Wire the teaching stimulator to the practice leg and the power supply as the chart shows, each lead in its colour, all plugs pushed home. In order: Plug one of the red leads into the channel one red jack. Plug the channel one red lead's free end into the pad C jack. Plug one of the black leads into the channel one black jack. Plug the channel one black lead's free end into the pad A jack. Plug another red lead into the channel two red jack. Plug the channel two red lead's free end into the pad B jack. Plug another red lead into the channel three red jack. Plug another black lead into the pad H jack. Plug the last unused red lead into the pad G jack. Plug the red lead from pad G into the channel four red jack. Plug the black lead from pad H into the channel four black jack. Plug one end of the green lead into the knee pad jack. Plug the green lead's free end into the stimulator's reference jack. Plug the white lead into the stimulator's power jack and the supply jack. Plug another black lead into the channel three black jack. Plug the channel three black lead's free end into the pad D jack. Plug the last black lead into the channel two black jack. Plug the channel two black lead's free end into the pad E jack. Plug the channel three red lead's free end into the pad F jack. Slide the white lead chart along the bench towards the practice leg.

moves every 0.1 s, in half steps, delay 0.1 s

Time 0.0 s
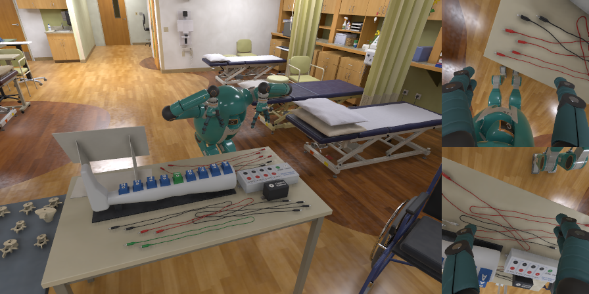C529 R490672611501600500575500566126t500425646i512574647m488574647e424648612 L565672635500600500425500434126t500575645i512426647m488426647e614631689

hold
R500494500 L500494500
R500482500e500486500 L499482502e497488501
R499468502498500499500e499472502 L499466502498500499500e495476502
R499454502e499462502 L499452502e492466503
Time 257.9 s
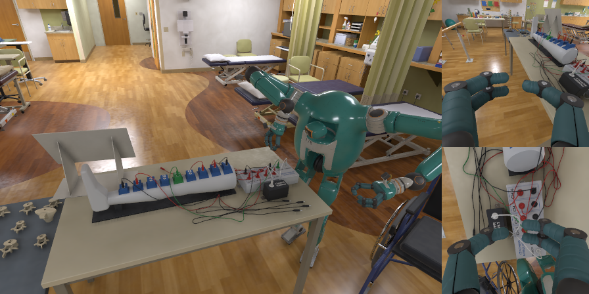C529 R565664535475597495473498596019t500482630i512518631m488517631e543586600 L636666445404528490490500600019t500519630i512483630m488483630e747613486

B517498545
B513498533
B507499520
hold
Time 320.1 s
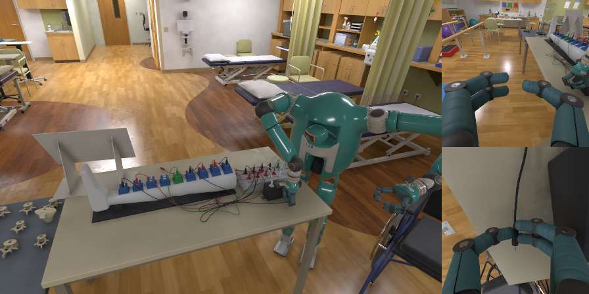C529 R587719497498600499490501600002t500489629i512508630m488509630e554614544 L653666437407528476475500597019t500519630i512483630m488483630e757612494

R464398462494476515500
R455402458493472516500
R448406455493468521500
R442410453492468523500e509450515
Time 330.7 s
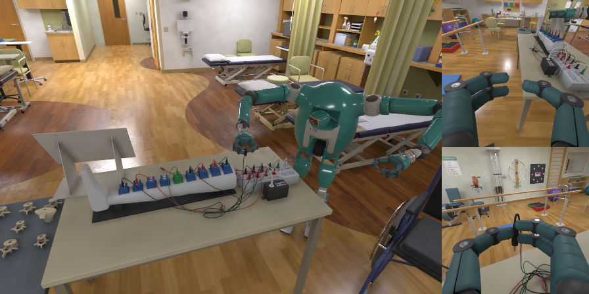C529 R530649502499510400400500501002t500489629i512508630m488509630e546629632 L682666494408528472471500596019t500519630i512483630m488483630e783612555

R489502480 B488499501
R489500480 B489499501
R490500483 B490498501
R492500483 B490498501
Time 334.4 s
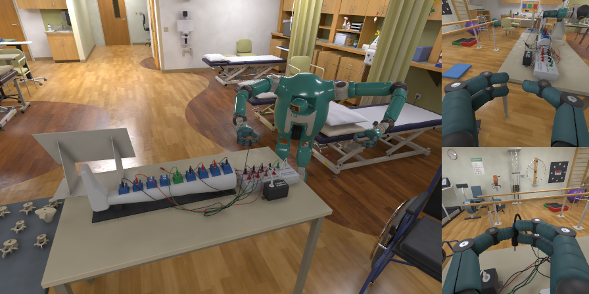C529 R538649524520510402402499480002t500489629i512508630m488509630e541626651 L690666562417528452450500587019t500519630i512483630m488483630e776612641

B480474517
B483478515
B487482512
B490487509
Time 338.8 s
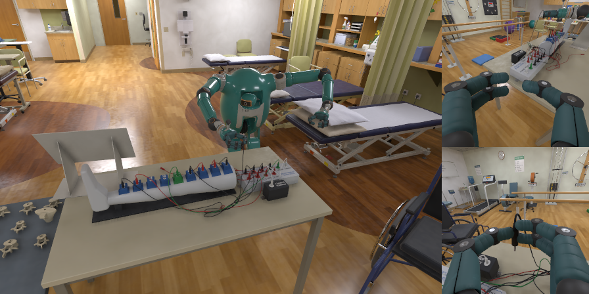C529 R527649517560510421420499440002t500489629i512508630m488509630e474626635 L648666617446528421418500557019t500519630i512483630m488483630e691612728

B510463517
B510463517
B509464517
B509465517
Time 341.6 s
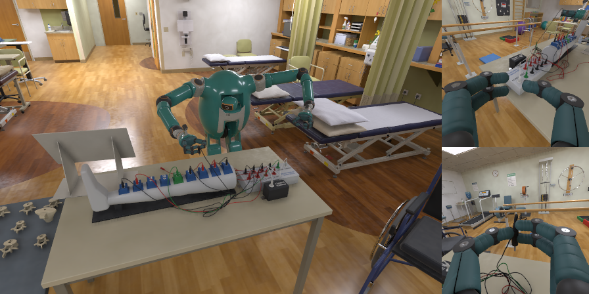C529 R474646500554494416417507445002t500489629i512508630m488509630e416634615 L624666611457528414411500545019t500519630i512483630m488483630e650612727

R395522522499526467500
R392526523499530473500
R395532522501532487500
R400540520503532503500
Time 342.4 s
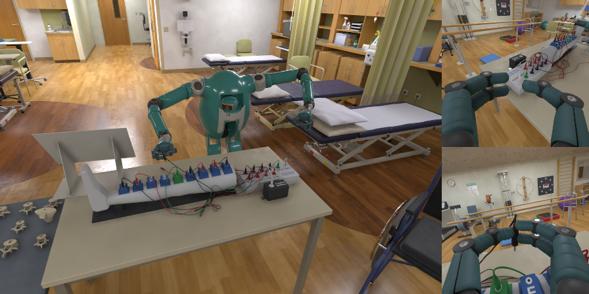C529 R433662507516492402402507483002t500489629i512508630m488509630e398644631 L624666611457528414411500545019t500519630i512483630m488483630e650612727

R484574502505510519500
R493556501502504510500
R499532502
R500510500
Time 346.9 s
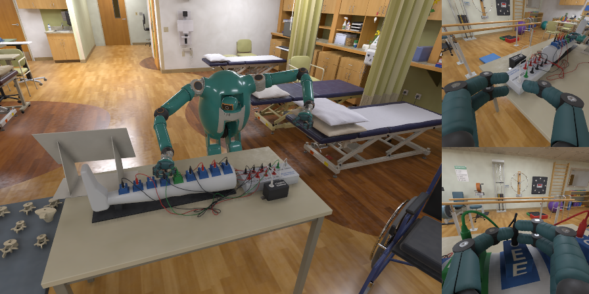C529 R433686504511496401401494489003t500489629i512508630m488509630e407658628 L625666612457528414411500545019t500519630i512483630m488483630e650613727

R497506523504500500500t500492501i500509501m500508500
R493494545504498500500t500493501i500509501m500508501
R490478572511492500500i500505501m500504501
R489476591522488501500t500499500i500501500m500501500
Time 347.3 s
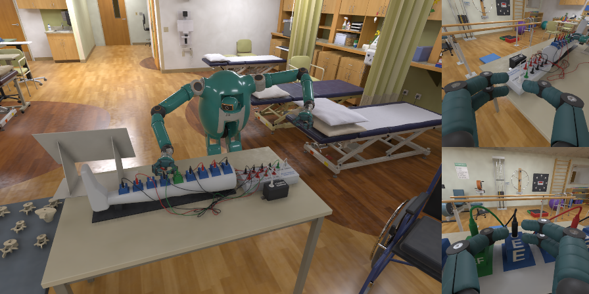C529 R432686511513499401401494488019t500481629i512517630m488518631e402655631 L624666611457528414411500545019t500519630i512483630m488483630e650612727

R486484597534482502500
R484498596544476504500t500501500
R481508594550476506500
R477518593551478507500
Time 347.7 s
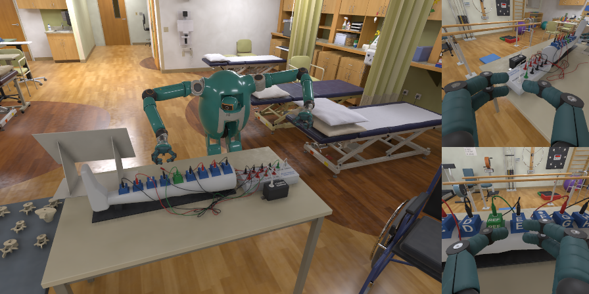C529 R428684532525526407404497473020t500481629i512518630m488518630e388633643 L624666611457528414411500545019t500519630i512483630m488483630e650612727

R472522590551482509500
R470528589551484513500
R469532587550486515500
R465536585550486520500
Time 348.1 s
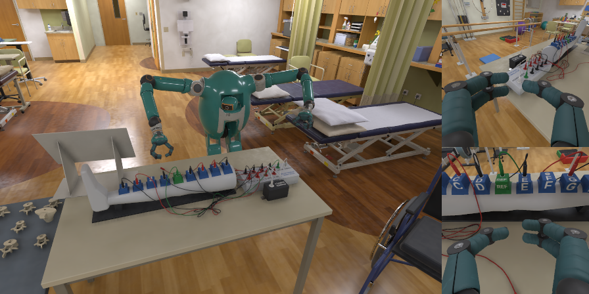C529 R422690553532560427408502461019t500482629i512518630m488518630e385613653 L624666611457528414411500545019t500519630i512483630m488483630e650612727

R461538579549482523500
R462540571547480527500
R467540560544474528500
R467540551541470531500
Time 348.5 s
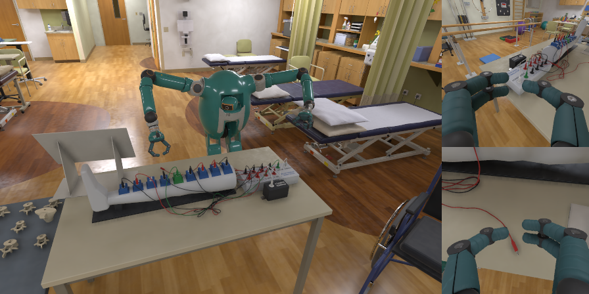C529 R414699570526586457414501449019t500482629i512518630m488518630e386605656 L624666611457528414411500545019t500519630i512483630m488483630e650612727

R469540541538466532500
R472542534537464531500
R477550527533464530500
R484558521529468528500
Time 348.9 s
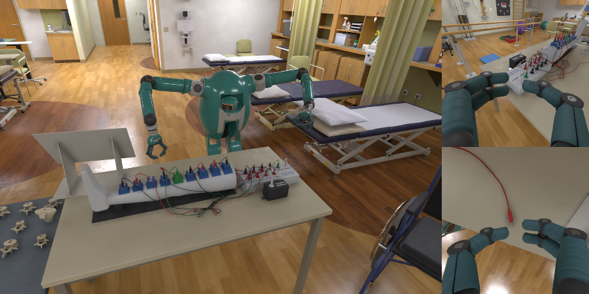C529 R407710580509599491432500426019t500482629i512518630m488518630e385617650 L624666611457528414411500545019t500519630i512483630m488483630e650612727

R494558513520478520500
R500552504510488511500
R501532503
R502510501
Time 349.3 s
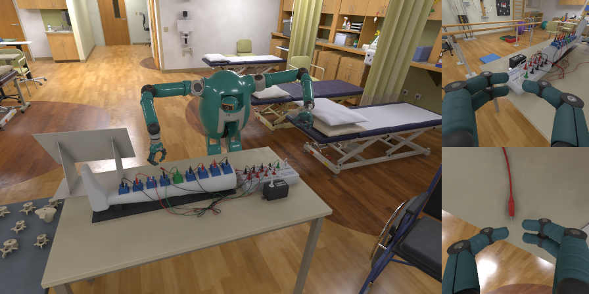C529 R406720582500600501441501419019t500482629i512518630m488518630e387626646 L624666611457528414411500545019t500519630i512483630m488483630e650612727

R502500501502500501500
hold
R500502500500500500500
hold
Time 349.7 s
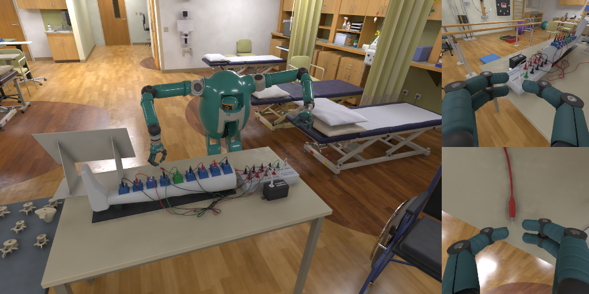C529 R406720582500600502441502419019t500482629i512518630m488518630e387627645 L624666611457528414411500545019t500519630i512483630m488483630e650612727

hold
R512516492498502499500
R526534485498504499500
R532540481497506501500
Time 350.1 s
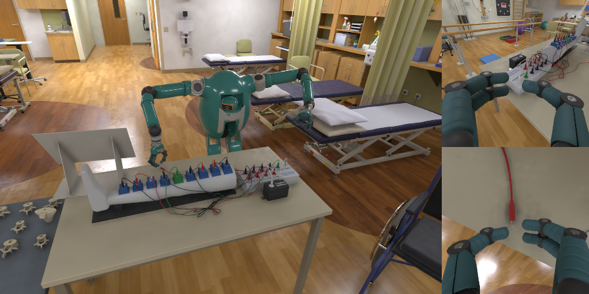C529 R408723581500600501440501420019t500482629i512518630m488518630e387629644 L624666611457528414411500545019t500519630i512483630m488483630e650612727

R530532482497506501500
R520524489
R508516497
R503508499
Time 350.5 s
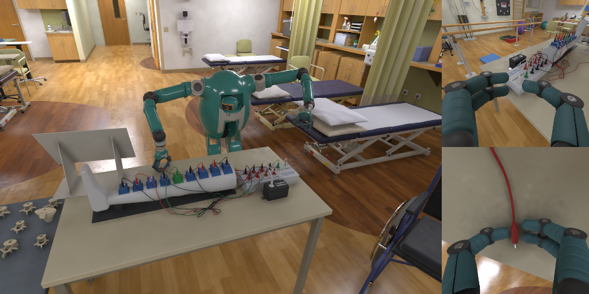C529 R413729578500600500438500422019t500482629i512518630m488518630e390636641 L624666611457528414411500545019t500519630i512483630m488483630e650612727

hold
R500502500
hold
Rt500503500i500496500m500496500
Rt500504500i500495500
Rt500504500m500495500
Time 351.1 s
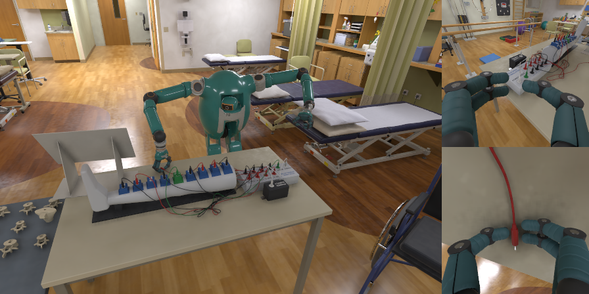C529 R413730578500600500438500422016t500483629i512516630m488516630e390637640 L624666611457528414411500545019t500519630i512483630m488483630e650612727

Rt500503500i500495500m500496500
Rt500503500i500496500m500496500
Rt500503500i500496500m500496500
R500504500t500498500i500496500m500500501
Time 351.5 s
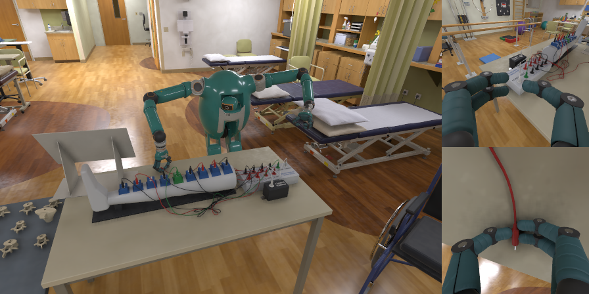C529 R413730578500600500438500422007t500487629i512510630m488511630e390637640 L624666611457528414411500545019t500519630i512483630m488483630e650612727

Rt500502499i500498499m500498499
R500502500t500509494i500494496m500493496
Rt500516490i500489493m500488493
Rt500517489i500486492m500486492
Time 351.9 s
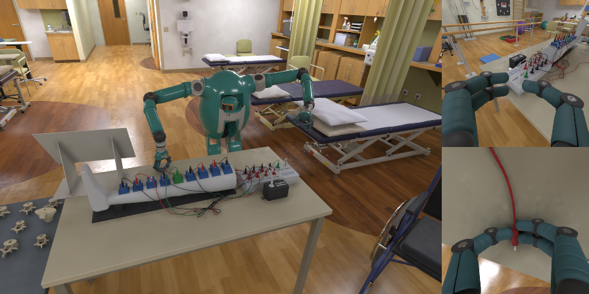C529 R413730578500600500438500422004t500488628i512509629m488510629e390637640 L624666611457528414411500545019t500519630i512483630m488483630e650612727

hold
Rm500486492
Rt500516489
Rm500486492
R500496500
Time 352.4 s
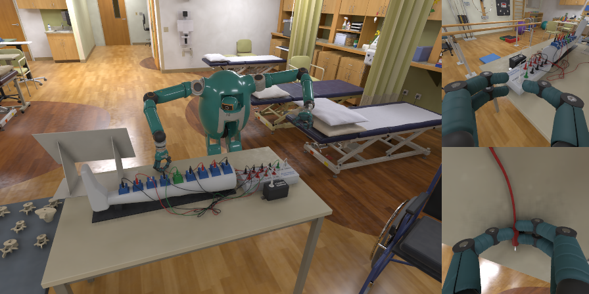C529 R413730578500600500438500422002t500489628i512508629m488510629e390637640 L624666611457528414411500545019t500519630i512483630m488483630e650612727

R501478498498502499500
R501452494497502497500
R504428482492504492500
R509412469489506486500
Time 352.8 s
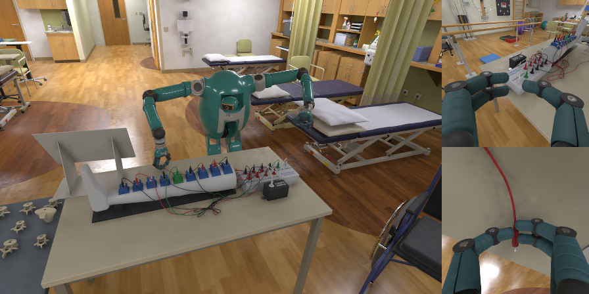C529 R413723577502600498437500423002t500490628i512508630m488509629e389633641 L624666611457528414411500545019t500519630i512483630m488483630e650612727

R514406454482508481500
R517406440476512474500
R520414430472514470500
R519422426468514469500
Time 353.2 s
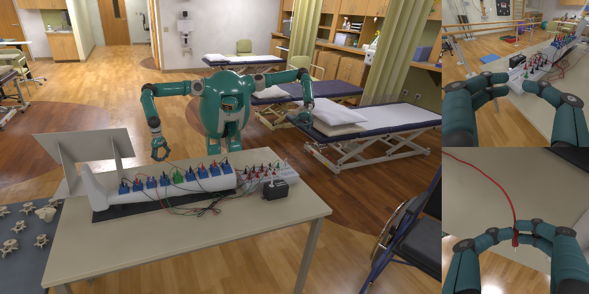C529 R417702566517597482431499428002t500490628i512508630m488509630e387624644 L624666611457528414411500545019t500519630i512483630m488483630e650612727

R520428424467514470500
R519430421467512470500
R515432415464510473500
R512436413461510479500
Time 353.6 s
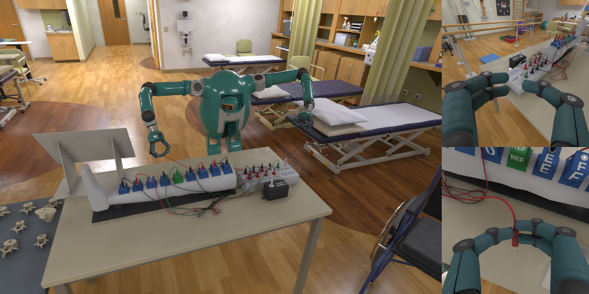C529 R422684545536581454423498436002t500490628i512508630m488509630e387623645 L624666611457528414411500545019t500519630i512483630m488483630e650612727

R506438411459508484500
R501442409457506488500
R496452409455510489500
R492462414454518486500
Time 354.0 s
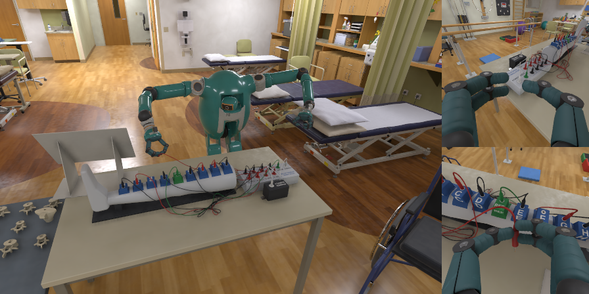C529 R423672527540562433420489441002t500490628i512508630m488509630e389629641 L624666611457528414411500545019t500519630i512483630m488483630e650612727

R487472425453526482500
R485482435455530478500
R482496442456534476500
R484506447457536474500
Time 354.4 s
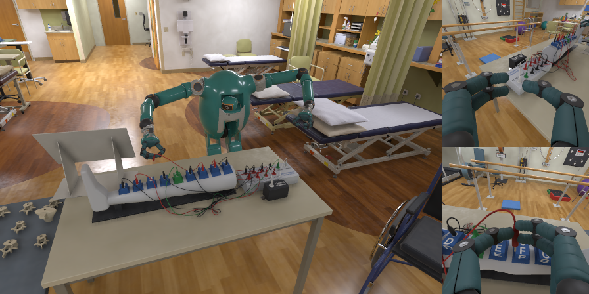C529 R420666509529525408407485467002t500490628i512508630m488509630e393642636 L624666611457528414411500545019t500519630i512483630m488483630e650612727

R485524454461534474500
R487542459466530478500
R492556474478522486500
R497554488490510493500
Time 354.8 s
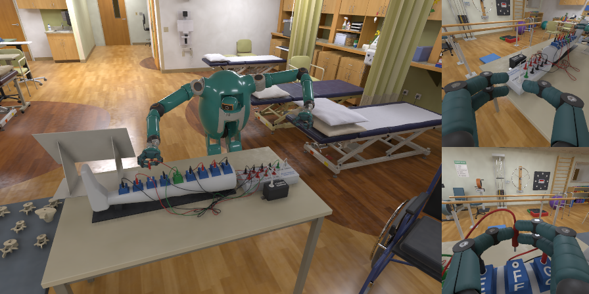C529 R418672501512500401401494488002t500490628i512508630m488509630e400652632 L624666611457528414411500545019t500519630i512483630m488483630e650612727

R497532497496504498500
R500514500498502499500t500517488i500486491m500485492
R500502500
hold
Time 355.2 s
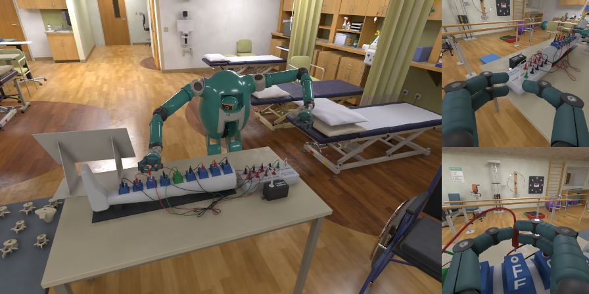C529 R417677500508497400400496492002t500490628i512508630m488510630e405659630 L624666611457528414411500545019t500519630i512483630m488483630e650612727

hold
R502506501
R501510503503500499500
R501514503
R502514501
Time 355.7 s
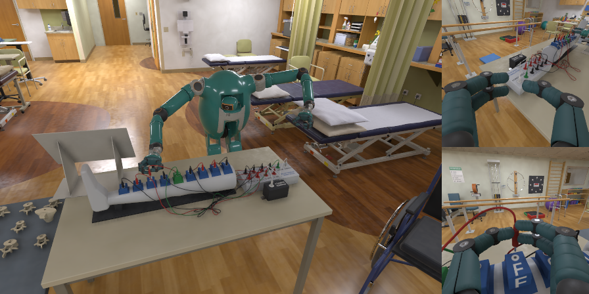C529 R417678500508497400400496492002t500490629i512508630m488510630e405659630 L624666611457528414411500545019t500519630i512483630m488483630e650612727

R503518499
R501516498
R499512497502500501500
R500508496
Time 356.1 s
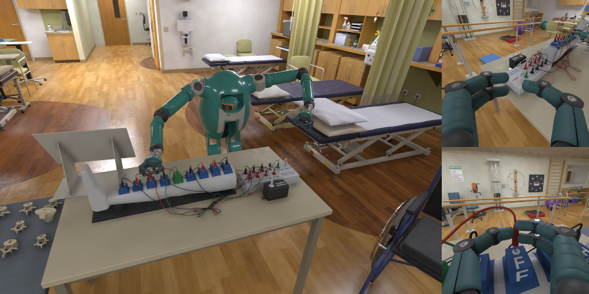C529 R418682500508498400400496492002t500490629i512508630m488510630e407660629 L624666611457528414411500545019t500519630i512483630m488483630e650612727

R502510496
R501510498
R500510500
R500512500
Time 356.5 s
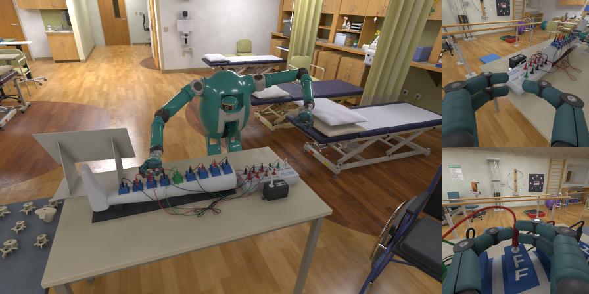C529 R417683499508498400400496492002t500490629i512508630m488510630e408661628 L624666611457528414411500545019t500519630i512483630m488483630e650612727

hold
hold
R500508500
R502514501
R501522503
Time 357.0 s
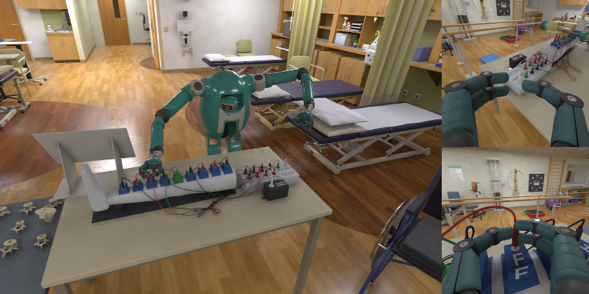C529 R417684499508498400400496492002t500490629i512508630m488510630e408661628 L625666611457528414411500545019t500519630i512483630m488483630e650612727

R501528503
R501532503
R500532500
R500534500
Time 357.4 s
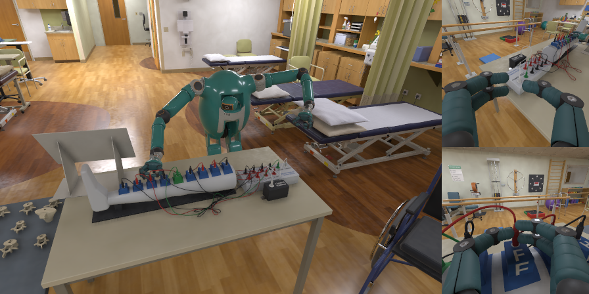C529 R418686500508497400400496492002t500490629i512508630m488510630e409662628 L625666612457528414411500545019t500519630i512483630m488483630e650612727

R500536500
hold
hold
hold
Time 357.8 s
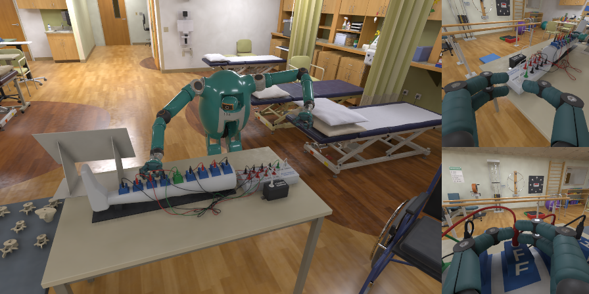C529 R418686499508496400400496492002t500490629i512508630m488510630e410662627 L625666612457528414411500545019t500519630i512483630m488483630e650613727

R499516497503500499500t500515489i500487492m500486492
R500524500504500500500t500506495i500496496m500494496
R499522502t500496500i500506499m500504499
R500520504t500492502i500509501m500508501
R499506522t500492502i500509501m500508501
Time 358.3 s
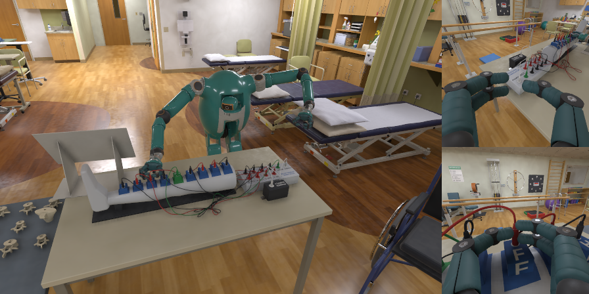C529 R417687500508498400400496492005t500488628i512509630m488510629e409662628 L625666612457528414411500545019t500519630i512483630m488483630e650613727

R494500548501502503500t500495501i500509502m500507502
R492486568494506508500i500505501m500503501
R493482580490512513500i500501500
R496484583487520520500i500499500m500499500
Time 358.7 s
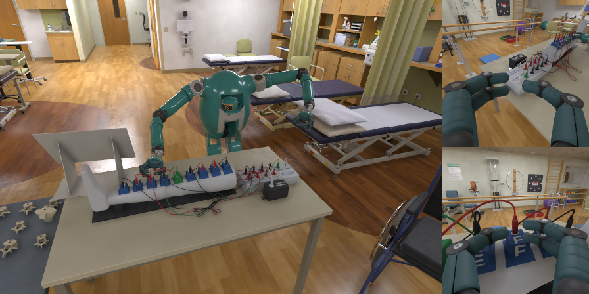C529 R417686508506497400400494494020t500481630i512519631m488519631e401664637 L624666611457528414411500545019t500519630i512483630m488483630e650612727

R494490585483530530500
R486492581490540528500t500493500i500506500m500506500
R480494576506548522500e481482518
R480494566520548515500e483436484
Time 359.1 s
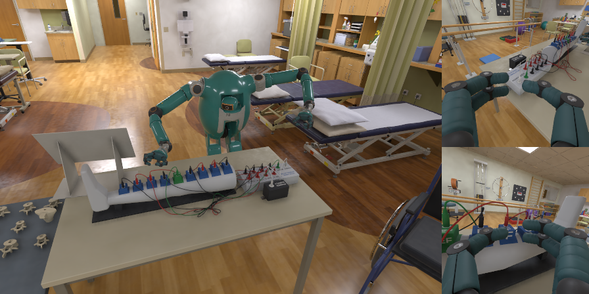C529 R414683527486487402404476516023t500480630i512519631m488519631e393663648 L624666611457528414411500545019t500519630i512483630m488483630e650612727

R480496550527544508500e492398453
R475498542530540502500e506386441
R472496538529540498500e517394446
R471494536530538496500e522404455
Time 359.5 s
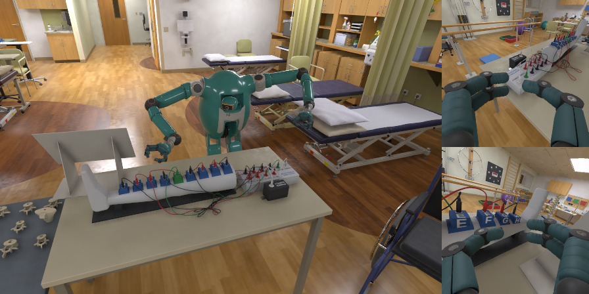C529 R408682540453505412417463542033t500474630i512524631m488524631e392639638 L625666611457528414411500545019t500519630i512483630m488483630e650612727

R473494532531538494500e527416459
R472496529531538494500e532426462
R471492531531538494500e534430467
R465492539531544494500e538432468
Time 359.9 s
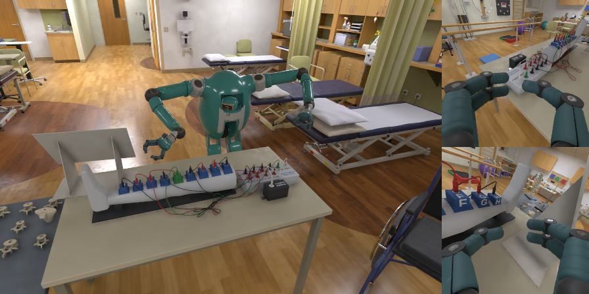C529 R402682547434523428427456553034t500474630i512525631m488525631e396626632 L624666611457528414411500545019t500519630i512483630m488483630e650612727

R460492546525546498500e540442469
R458488545504536511500e523470482
R456490540482520521500e508502492
R458494525476510520500
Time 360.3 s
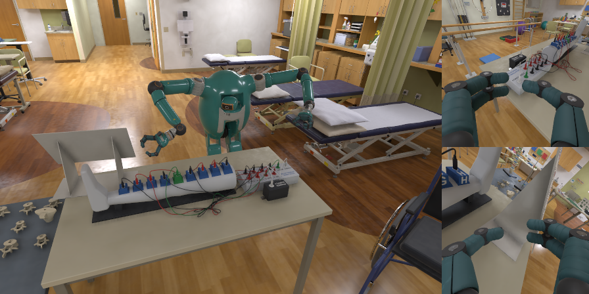C529 R394680557416531454445447565033t500474630i512525631m488525631e403615627 L625666611457528414411500545019t500519630i512483630m488483630e650612727

R463496510480502515500
R477500503
R493500501497500503500
hold
